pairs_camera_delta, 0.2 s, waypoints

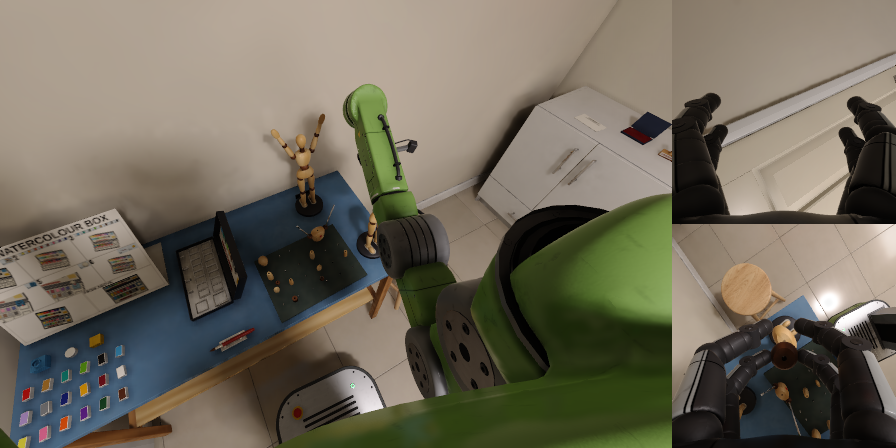R 150 -106 757, 36 54 76, -6 83 -56, 20, tips 18 -18 147, 18 18 147, -18 21 147, -18 -21 147. L -600 -93 -124, -89 31 34, 46 66 59, 125, tips 18 70 147, 18 -70 146, -18 -70 147, -18 70 147. Base. Head -23 56. Camera 1643, 0 -56 -83

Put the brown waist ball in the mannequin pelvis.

R: position x=+0 y=+16 z=+23 rotation rx=+0.1 ry=+0.0 rz=+0.0 grip=+1 thumb thumb_x=+0 thumb_y=+0 thumb_z=+0 index index_x=+0 index_y=+0 index_z=+0 middle middle_x=+0 middle_y=-22 middle_z=-8 ring ring_x=+0 ring_y=+22 ring_z=-9 | L: position x=+0 y=+0 z=+0 grip=-1 index index_x=+0 index_y=+0 index_z=+0 middle middle_x=+0 middle_y=+0 middle_z=+0 | base forward=+0 left=+0 turn_left=+0.0
